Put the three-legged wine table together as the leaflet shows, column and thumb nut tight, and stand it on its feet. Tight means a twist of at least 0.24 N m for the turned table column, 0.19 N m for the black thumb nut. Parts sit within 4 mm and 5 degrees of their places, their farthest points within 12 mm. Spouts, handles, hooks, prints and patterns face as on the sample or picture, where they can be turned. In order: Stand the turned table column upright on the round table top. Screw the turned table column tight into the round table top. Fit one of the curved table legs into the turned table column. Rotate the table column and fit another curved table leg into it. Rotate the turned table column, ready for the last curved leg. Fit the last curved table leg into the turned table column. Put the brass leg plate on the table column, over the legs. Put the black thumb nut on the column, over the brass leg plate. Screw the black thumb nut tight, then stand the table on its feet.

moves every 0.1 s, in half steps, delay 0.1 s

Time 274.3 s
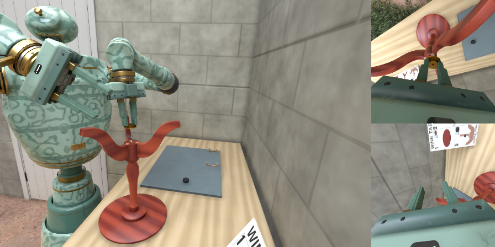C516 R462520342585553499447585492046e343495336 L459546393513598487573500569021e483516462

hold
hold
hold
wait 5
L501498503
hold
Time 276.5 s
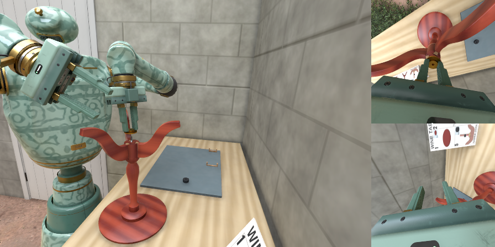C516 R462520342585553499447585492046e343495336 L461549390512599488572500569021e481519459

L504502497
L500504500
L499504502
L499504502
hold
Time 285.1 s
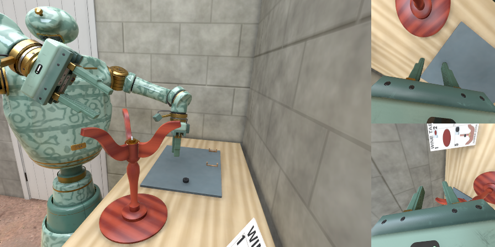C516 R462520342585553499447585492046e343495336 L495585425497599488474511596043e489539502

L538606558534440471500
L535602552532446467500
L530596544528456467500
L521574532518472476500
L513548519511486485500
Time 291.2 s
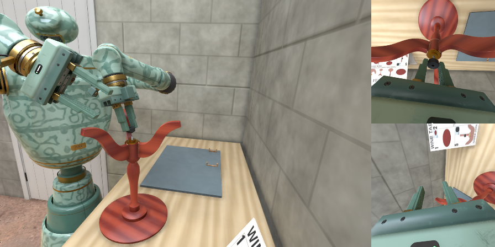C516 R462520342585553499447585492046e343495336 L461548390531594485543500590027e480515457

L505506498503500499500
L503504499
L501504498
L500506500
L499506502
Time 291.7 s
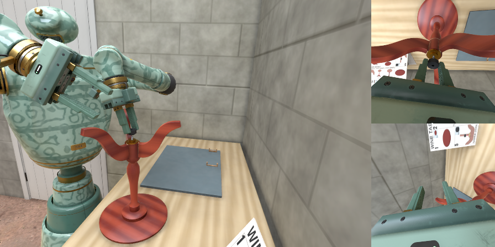C516 R462520342585553499447585492046e343495336 L462550389531594486543499590027e480516456

L499504502
hold
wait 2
L500500500
L500502500
L500506500
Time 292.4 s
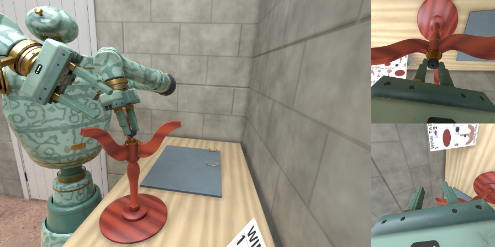C516 R462520342585553499447585492046e343495336 L462550389531594486543499590027e480517456

L499508502
L499508502
L499508502
L499510502
L500510500
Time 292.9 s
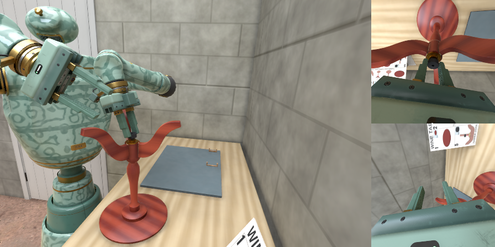C516 R462520342585553499447585492046e343495336 L462553389531594486543499590027e480519457

L500510500
hold
hold
L500500500500500500500
hold
hold
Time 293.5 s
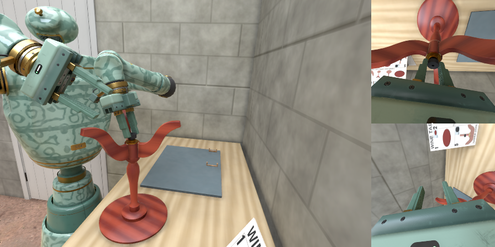C516 R462520342585553499447585492046e343495336 L462553389531594486543499590027e480519457

L500500500
L499498502
hold
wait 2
L500498500500500500522
hold
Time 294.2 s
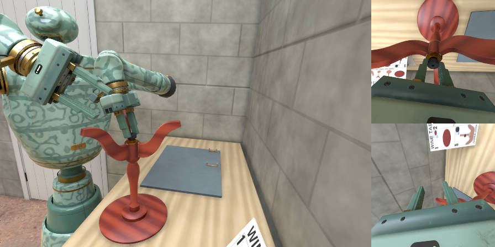C516 R462520342585553499447585492046e343495336 L462553389531594486543499590028e480519457

hold
hold
L499500502
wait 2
L499500502500500500511
R498500503492494502500
R498500508480488507500
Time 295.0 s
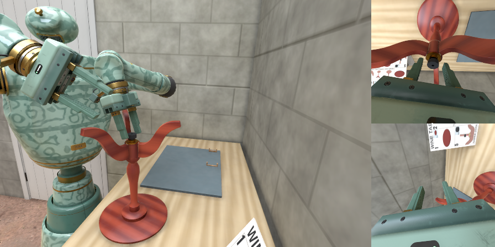C516 R462520342585553499447585492046e343495336 L462553389531594486543499590058e480519457

R496502511465480513500 L499492502
R494502515452470517500 L499478506
R491500516444462519500 L495466520
R488498516443458521500 L492460539495500502500
R490500517442456522500 L488454567487502507500
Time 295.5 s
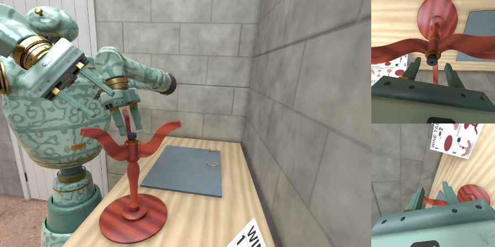C516 R461521345579562497445569453046e345493337 L462549391531594486543499590060e481515458

R492500518442454522500 L485448588480504512500
R492500518443450523500 L487444593469506519500e544512610
R490498517445448524500 L492444585460506530500e536546619
R490500517446448523500 L499454564453506543500
R491500516449446522500 L505466540451504551500
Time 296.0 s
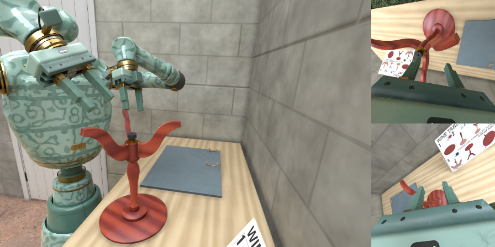C516 R458520349565575494472517406046e351488340 L459534412513590459544532584060e492520488

R491502516451444523500 L515484518456502558500
R491500516452444524500 L521500500461500565500e472622574
R493500517454442525500 L525520491470496570500e460622555
R493500517457440524500 L527534488477492574500e451612542
R493502517459438525500 L527548488485490576500e446600534
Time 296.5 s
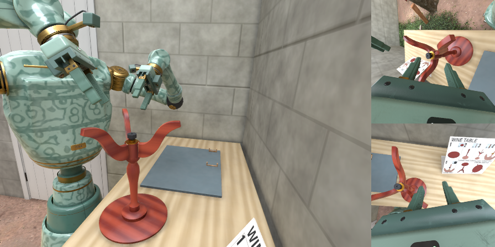C516 R456521354553584490524474407046e358486343 L463534415469565431511575565060e484550506

R493502517461438524500 L526562490490488575500e443590528
R495502518463436525500 L525574491497486574500e440580526
R495502518464434523500 L524584495504484575500e437572522
R494502519467434523500 L520596497507480573500
R495504518468434524500 L516606500508478571500
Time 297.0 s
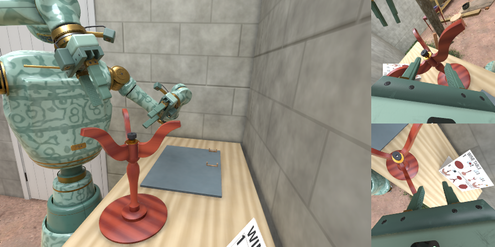C516 R455521358541591488576459450046e364486346 L469552413445530422451564559060e468570513

R496504519470432525500 L512614500509476569500
R498504520473430524500 L506618497509474565500
R498506520476430523500 L499620486510472560500
R498506520478430522500 L490616474509474553500
R498506520478428522500 L478600458505478540500
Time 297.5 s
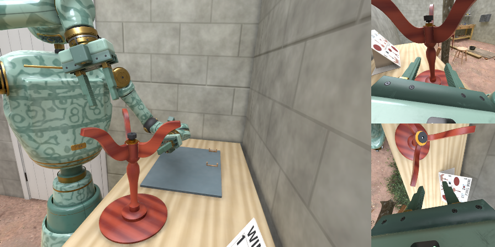C516 R454523363530594487595471509046e370488349 L472579411452507412415522548060e452582515

R498506520481428521500 L474580449503484527500
R500508521484426521500 L476554452503490515500
R502508522485426519500 L482528462
R502510522487426520500 L491510479502498501500
R503510523487426520500 L497502494
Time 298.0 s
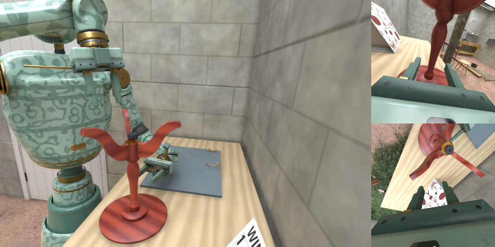C516 R454525368520597488571494571046e377491352 L466598400463499407407500537060e440589505

R503512523490426517500
R505514524493426517500
R506514522493424517500
R506514522496424516500
R507516525497424514500
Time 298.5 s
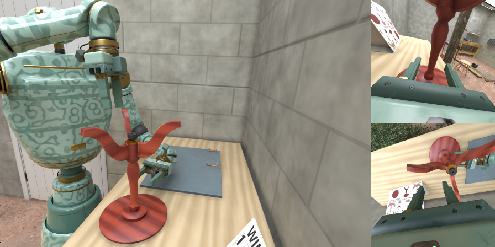C516 R455528374511599490509509599046e384497356 L466598399463500407407500537060e440589505

R507516525498424512500
R509520525500422512500
R510522526500422512500
R510526526501422510500
R512528527502426508500
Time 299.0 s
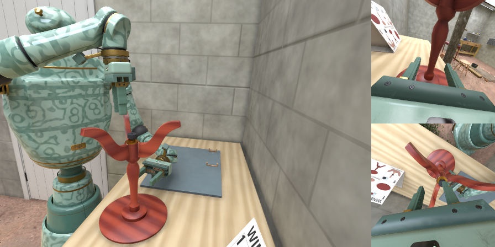C516 R458533380505600495441507581046e391505361 L466598399463500407407500537060e440589505

R512536527505434507500
R512542527504444505500
R510538524503462502500
R508528518502480501500
R504516509500492500500
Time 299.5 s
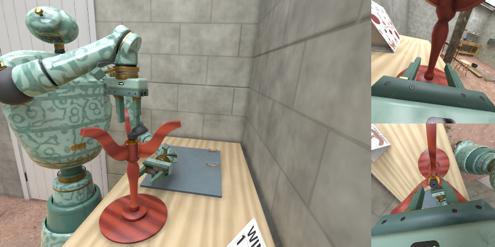C516 R461542387500600500407500538046e397516367 L466598399463500407407500537060e440589505

R500506504
hold
hold
hold
L494496490
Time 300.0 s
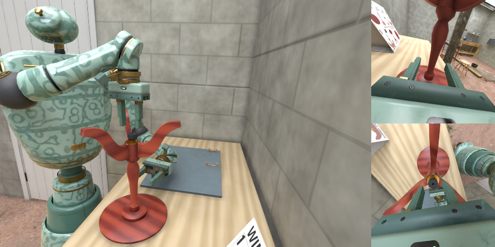C516 R461545388500600500406500534046e397518368 L466598399463500407407500537060e440589505

L488490480
L481486464
L477488455
L476492452
L479496456502500501500
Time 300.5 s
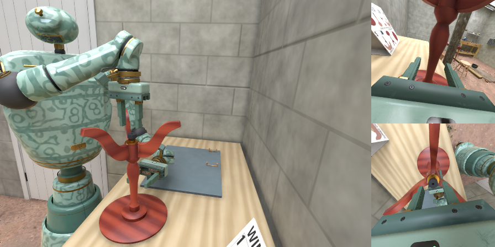C516 R461545388500600500406500534046e397518368 L462596391463500407407500537060e439590500

L486496467
L491498479
L494500490
hold
hold
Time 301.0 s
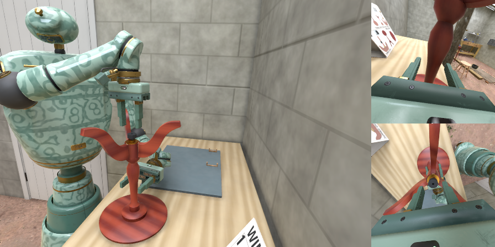C516 R461545388500600500406500534046e397518368 L459596384463500407407499537060e439590494

hold
R499510502500500500495 L500498500500500500460
R501524503499500502500 L500498500500500500460
R501534503 L500500500500500500460
R500536504 L499500502500500500472
R499530502
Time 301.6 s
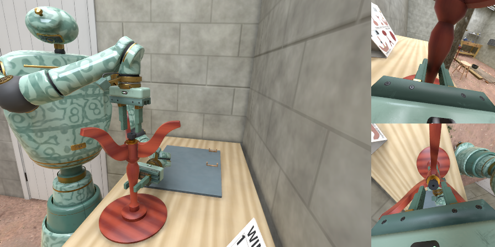C516 R462549389499600500406499534041e397521369 L459596384463500407407499537027e439590494

R500520500
hold
R499502502
hold
hold
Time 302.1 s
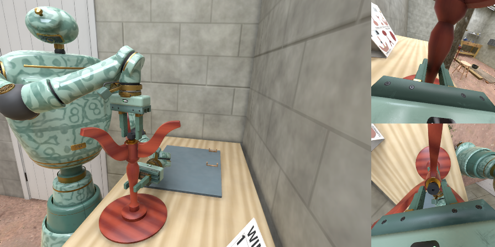C516 R462554389500600500406500534041e397525369 L459596384463500407407499537027e439590494

hold
R500498500500536500481
R500498500500572500500
R498498499500598500500
R500498500500610500500
R500498500500616500492
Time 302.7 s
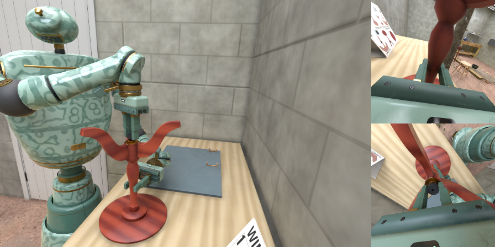C516 R462554389499600500430500571028e396521367 L459596384463500407407499537027e439590494

R499498502500616500500
R499498502500616500500
R500498500500616500500
R500498500500616500500
R500498500500616500500
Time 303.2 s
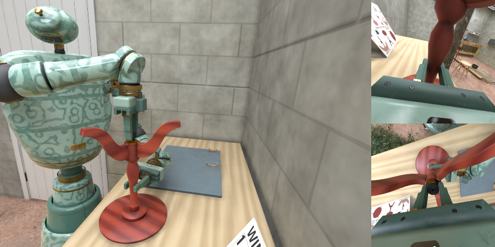C516 R462554389499600500538500593027e394510365 L459596384463501407407499537027e439590494

R499498502500616500500
R499498502500612500500
R500498500500586500500
R500498500500556500500
R500498500500540500500
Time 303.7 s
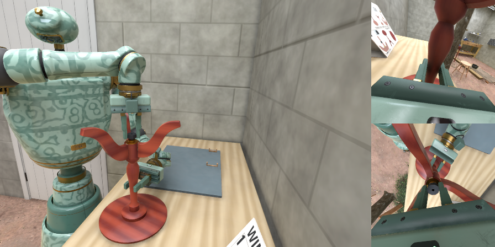C516 R462554389499600500595501531027e394504365 L459596384463501407407499537027e439590495

R499498502500538500500
R499498502500538500500
R499498502500544500500
R499498502500570500500
R499498502500598500500
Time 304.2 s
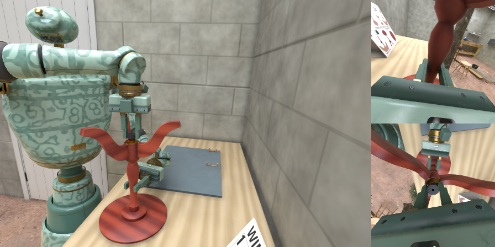C516 R462554389499600500600501493027e393501365 L459596384463500407407499537027e439590495

R499498502500612500500
R499498502500616500500
R499498502500616500500
R499498502500616500500
R499498502500616500500
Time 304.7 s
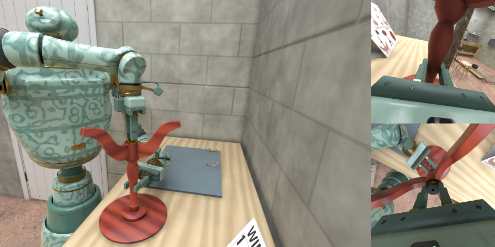C516 R462554389499600500550500413027e393493367 L459596384463500407407499537027e439590495

R499498502500616500500e499480511
R499498502500616500500e500492504
R499498502500616500500e498500499
R499498502500606500500e498500499
R499498502500588500500e498500499
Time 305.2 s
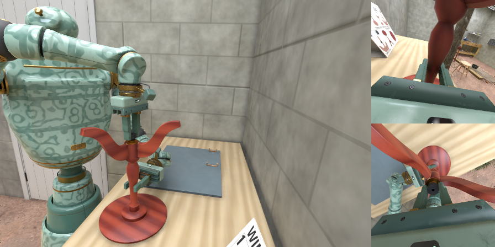C516 R462554389499600500448499414027e393489370 L459596384463500407407499537027e439590495

R499498502500552500500
R499498502500520500500
hold
hold
R499498502500534500500e499504497
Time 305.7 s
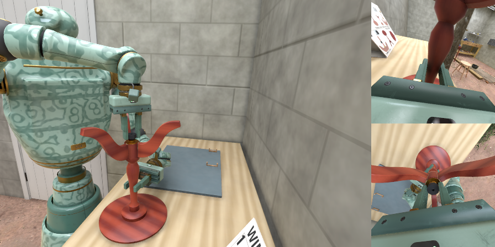C516 R462554389499600500418499443027e393489370 L459596385463500407407499537027e439589494

R499498502500570500500
R499498502500596500500e499496502
R499498502500606500500
R499498502500602500500
R499498502500586500500
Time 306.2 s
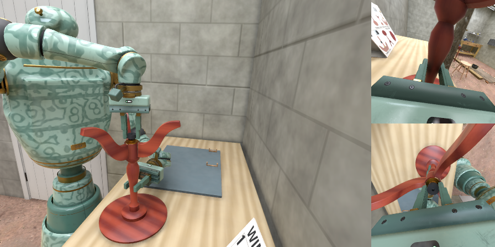C516 R462554389499600500400499502027e393488370 L459596385463500407407499537027e439589495

R499498502500552500500
R499498502500520500500
hold
hold
R499498502500464500512
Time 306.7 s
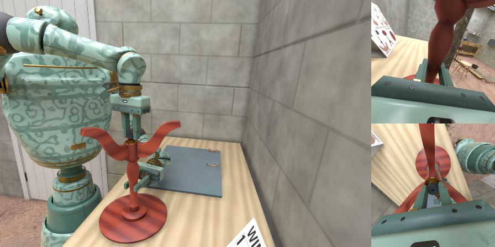C516 R462554389499600500410500543027e392484372 L459596385463500407407499537027e439589494

R500498500500428500500
R500498500500402500500
R501500498500392500500
R498500499500388500500
R498500499500386500500
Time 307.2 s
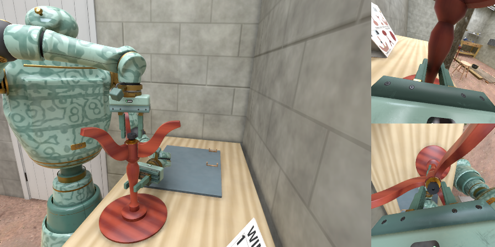C516 R462554389499600500402499480039e393490369 L459596385463500407407499537027e439589494

R498500499500386500500
R500500500500386500500
R500500500498386499500
R500500500498384499500
R500500500500386500500
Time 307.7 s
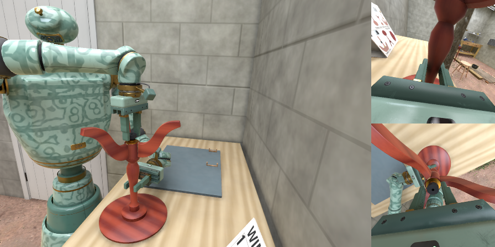C516 R462554389500600500468500405039e393500365 L459596385463500407407499537027e439589494

R500500500500386500500
R500500500500386500500
R500500500500386500500
R499500502498386499500
R497500501498386499500
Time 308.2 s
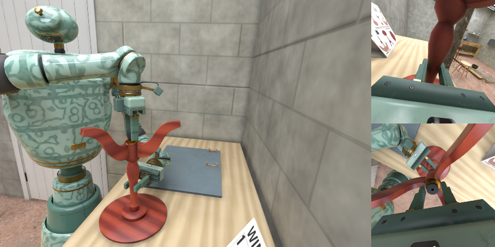C516 R462554389500600501574501432039e394510364 L459596385463500407407499537027e439589494

R498500499498386499500
R500500500500384500500
R499500502499384502500
R499500502497386501500
R500500500498386499500
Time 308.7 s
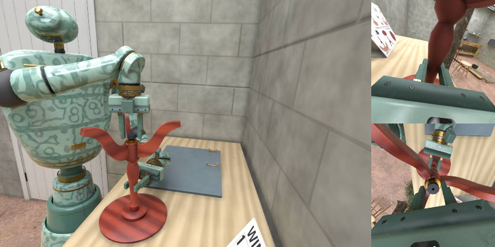C516 R462554389499600501598501520039e395517366 L459596385463500407407499537027e439589494

R500500500500386500500e503522506
R500500500500386500500e503506502
R500498500500388500500e500498500
R500498500500398500500e500498500
R499498502500412500500e500500500
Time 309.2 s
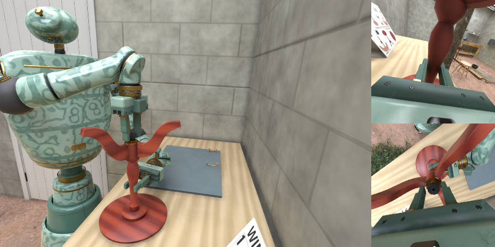C516 R462554389499600500532500595039e396521367 L459596385463500407407499537027e439590495

R500500500500448500500
R500498500500480500500
hold
hold
R497500501501538498482
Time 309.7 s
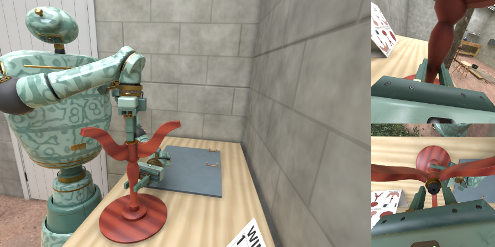C516 R462554389499600500491500600039e396521367 L459596385463500407407499537027e439590495

R497500501501574498500
R497500501500598500500
R498500499500610500500
R498500499500614500493
R498500499500610500504
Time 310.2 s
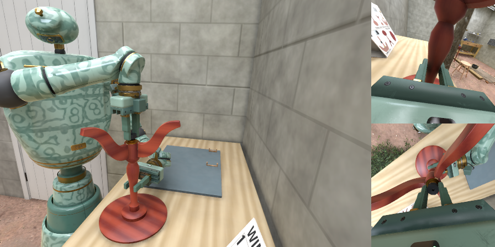C516 R462554389500600500553500585027e395515365 L459596385463500407407499537027e439590495

R498500499500584500500
R498500499500556500500
R498500499500542500500
R498500499500540500500
R498500499500538500500
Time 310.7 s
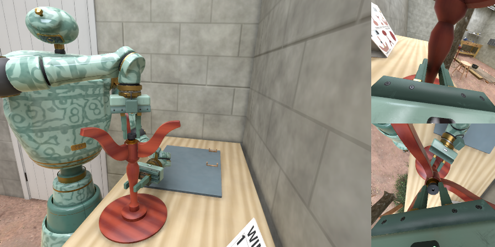C516 R462554389500600500595500532027e394509364 L459596385463500407407499537027e439590495

R498500499500544500500
R498500499500570500500
R497500501500598500500
R497500501500612500500
R497500501500614500500
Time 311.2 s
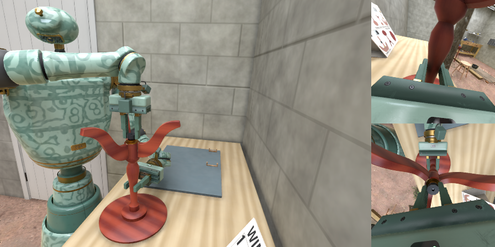C516 R462554389500600500597500476027e394504364 L459596385463500407407499537027e439590495

R497500501500614500500
R497500501500610500500
R497500501500584500500
R497500501500556500500
R497500501500542500500
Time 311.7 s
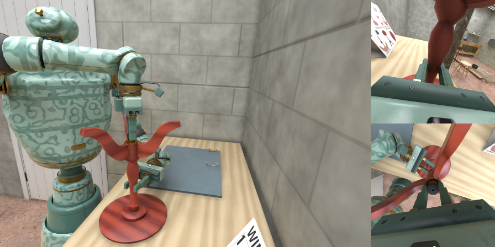C516 R462554389499600500537500407027e393496366 L459596385463500407407499537027e439590495

R497500501500538500500
R497500501500538500500
R497500501500542500500
R499500502500568500500
R498500503500596500500
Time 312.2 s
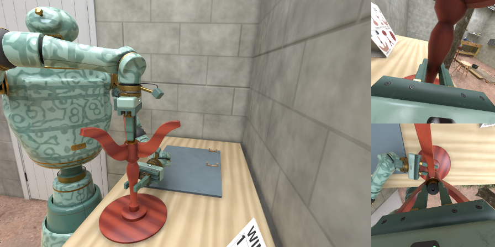C516 R462554389499600500500500400027e393493367 L459596385463500407407499537027e439590495

R496500503500612500500
R497500501500614500500e499486506
R499500502500614500500e500500500
R499500502500612500500e500500500
R498500503500602500500e500500500
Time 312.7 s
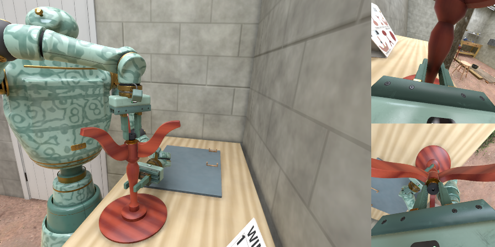C516 R462554389499600500418500443027e392489369 L459596385463500407407499537027e439590495

R498500503500586500500
R499500502502552501500
R499500502500520500500
hold
hold
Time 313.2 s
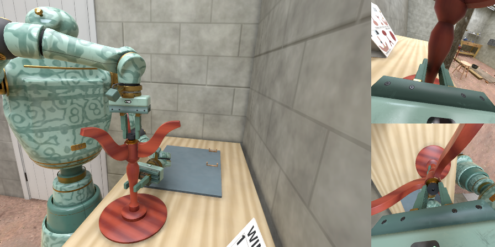C516 R462554389500600500400500501027e392488370 L459596385463500407407499537027e439590495

R499500502500464500512
R499500502500428500500
R498500499500404500500
R498500499500392500500
R500498500500386500500
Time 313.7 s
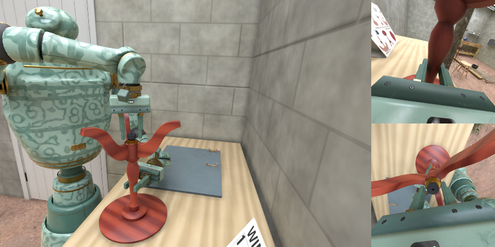C516 R461554389499600500409500459039e392492368 L459596385463500407407499537027e439590495

R500498500500386500500
R500500500500386500500
R500500500498386499500
R501500498498386499500
R498500499500386500500
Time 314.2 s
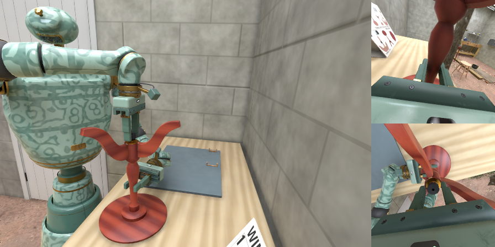C516 R461554389499600500489500401039e393501365 L459596385463500407407499537027e439590495

R498500499499386502500
R500500500498388499500
R500500500498388499500
R500500500500386500500
R500500500500386500500
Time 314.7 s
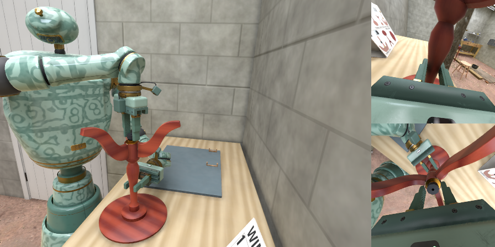C516 R461554389500600500586500449039e394512364 L459596385463500407407499537027e439590495

R499500502500386500500
R499500502498386499500
R500500500498386499500e508536511
R500500500500386500500
R500500500500386500500e503516506
